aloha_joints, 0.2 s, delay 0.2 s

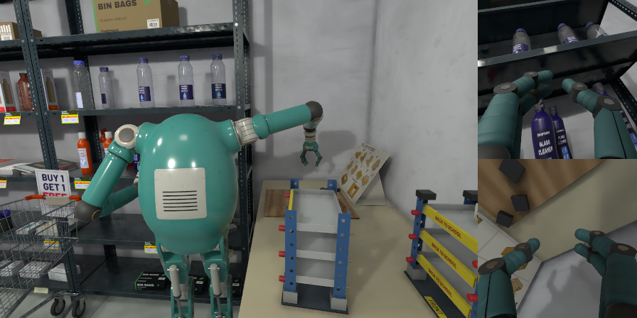R joints 87 98 -100 78 105 -57 -58, 450 -628 166, 22 -11 -97, 59 80 4, 48, tips 0 -33 145, 12 32 147, -12 32 147. L joints -19 29 -9 128 17 54 72, 286 248 320, 50 -25 83, -5 -96 -27, 13, tips 0 15 145, 12 -15 146, -12 -15 146. Torso joints 479. Base. Camera -1091 -222 539, 98 2 -21, 1 -100 -3
[-0.337, 0.515, -0.163, 2.227, 0.298, 0.939, 1.248, 0.10, 0.000, 0.015, 0.145, 0.012, -0.015, 0.146, -0.012, -0.015, 0.146, 1.521, 1.718, -1.742, 1.366, 1.834, -0.994, -1.008, 0.38, 0.000, -0.033, 0.145, 0.012, 0.032, 0.147, -0.012, 0.032, 0.147, 0.479, 0.000, 0.000, 0.000]

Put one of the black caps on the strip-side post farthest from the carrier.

[-0.337, 0.514, -0.165, 2.224, 0.298, 0.940, 1.249, 0.10, 0.000, 0.015, 0.145, 0.012, -0.015, 0.146, -0.012, -0.015, 0.146, 1.389, 1.589, -1.854, 1.099, 1.953, -0.862, -0.853, 0.38, 0.000, -0.034, 0.145, 0.012, 0.033, 0.147, -0.012, 0.032, 0.147, 0.480, 0.000, 0.000, 0.000]
